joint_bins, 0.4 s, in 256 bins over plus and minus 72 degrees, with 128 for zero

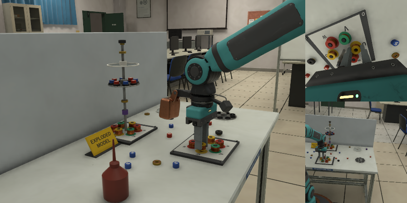R joints 8 -13 133 0 60 -3, 463 -54 33, 0 0 -100, 7 100 0, 26. Camera 152 695 358, 53 -82 -23, -84 -54 -2

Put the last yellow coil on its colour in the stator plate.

128 128 128 128 128 128 42
